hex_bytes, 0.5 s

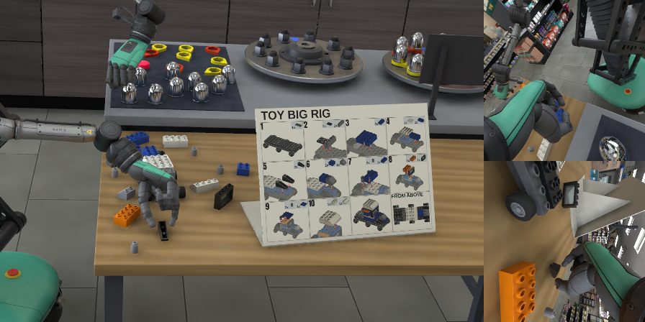R -95 937 1505, 18 72 -67, 97 -1 26, 15, tips 15 26 124, 15 68 125, 7 43 74, -9 40 66, -22 39 60. L -255 848 2020, -1 100 1, 52 -1 85, 5, tips 18 -32 106, 18 -61 108, 7 -43 74, -10 -41 66, -22 -39 60. Base. Camera 969, 4 46 89, 100 -8 0

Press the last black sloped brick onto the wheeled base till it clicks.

8768088718007DE802D818008008007F67EE800800800800800800800800800800800800800800800800F2B800800800800800800800800800800800800800800800800800800
